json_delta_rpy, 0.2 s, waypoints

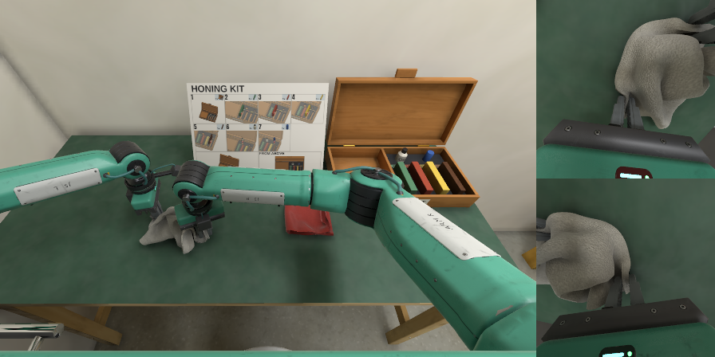R 481 177 815, -3 6 -100, 40 -91 -7, 14. L 533 318 816, -9 -3 -100, -98 -20 9, 7. Base. Head 0 48. Camera 133 2 1433, 66 0 -75, 0 -100 0

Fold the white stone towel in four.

{"right": {"position": {"x": -2.1, "y": 5.9, "z": -4.0}, "rotation": {"roll": -0.6, "pitch": 0.1, "yaw": 0.0}, "grip": 0.06}, "left": {"position": {"x": -0.4, "y": 0.3, "z": -3.1}, "rotation": {"roll": 0.1, "pitch": 0.1, "yaw": 0.0}, "grip": 0.07}, "base": {"forward": 0.0, "left": 0.1, "turn_left": 0.0}}
